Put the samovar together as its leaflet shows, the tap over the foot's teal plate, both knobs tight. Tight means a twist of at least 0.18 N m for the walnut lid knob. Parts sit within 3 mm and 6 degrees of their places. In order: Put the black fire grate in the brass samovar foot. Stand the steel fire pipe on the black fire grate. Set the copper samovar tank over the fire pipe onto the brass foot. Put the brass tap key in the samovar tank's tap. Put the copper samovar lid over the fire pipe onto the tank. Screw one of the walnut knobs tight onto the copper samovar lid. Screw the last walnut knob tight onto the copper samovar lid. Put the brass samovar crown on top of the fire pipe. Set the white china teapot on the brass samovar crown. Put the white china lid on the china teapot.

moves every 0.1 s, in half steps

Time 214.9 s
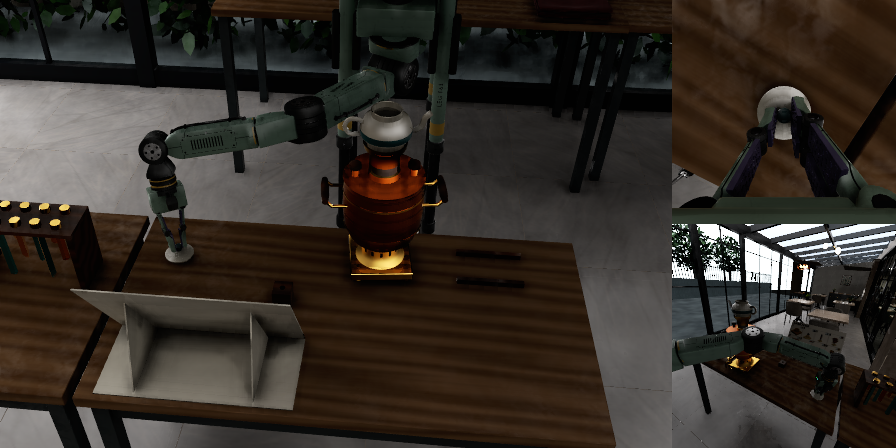C539 R403798594512595472409500459016e484730626

hold
hold
hold
R500494500
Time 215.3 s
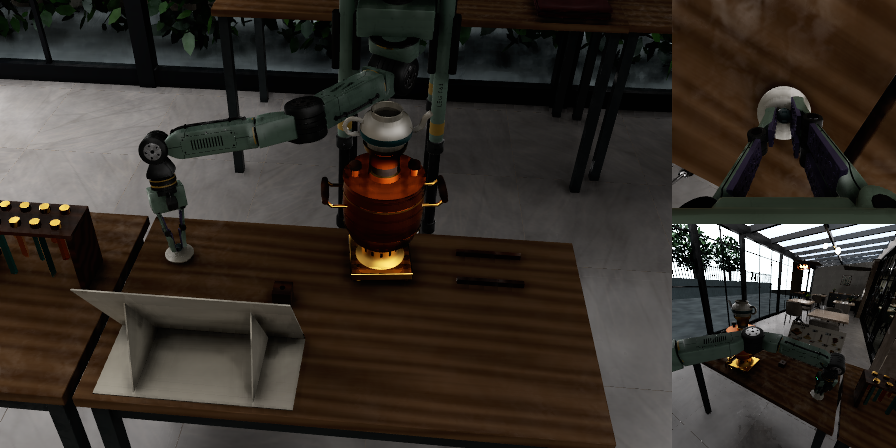C539 R403798594512595472409500459015e484730626

R500486500
R500474500
R500466500
R500462500
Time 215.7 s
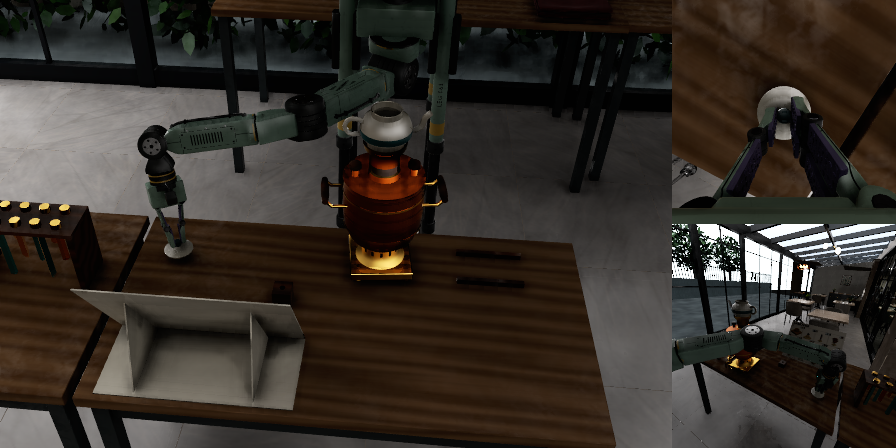C539 R403793594512595472409500459015e484728626

R500462500
R500472500
R500482500
hold
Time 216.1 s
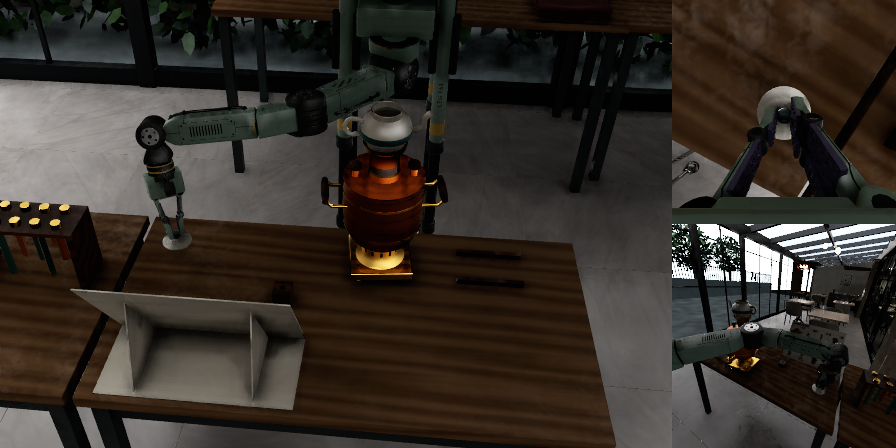C539 R403787593512595472409500459015e485725626

hold
hold
R500490510
R502480523500502500500
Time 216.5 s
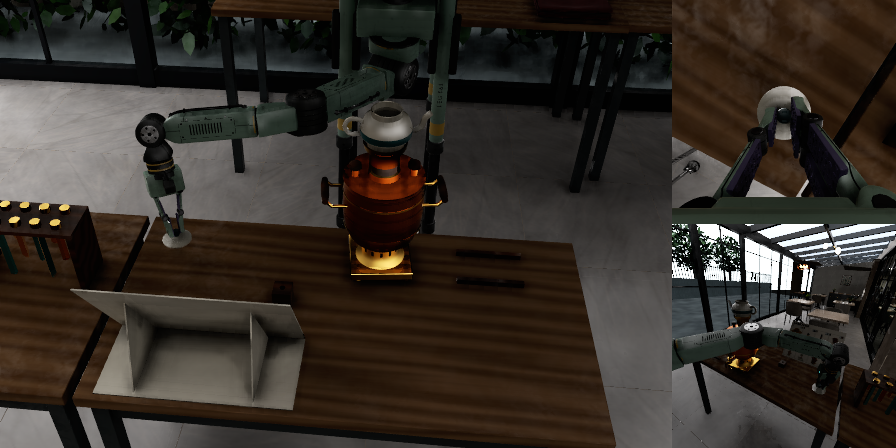C539 R403786595512595472409500459015e485725626

R504466539500506500500e514470495
R506454552500510500500
R506440570499512498500
R506434580502512499500
